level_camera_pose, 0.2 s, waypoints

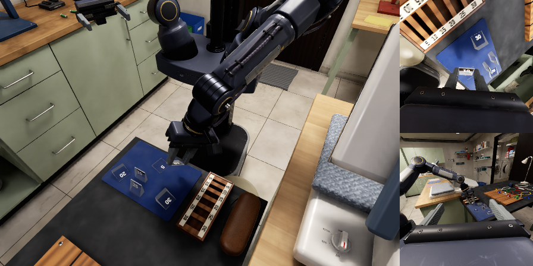R -277 294 717, 59 7 -80, -80 -1 -59, 110. L -62 517 365, -39 91 -11, -86 -41 -31, 36. Camera 584, 0 75 67, 100 1 0
R431574429559507420420499441110 L485629341461591489414459469036

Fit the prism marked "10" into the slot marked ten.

L489628339462591481410459483000
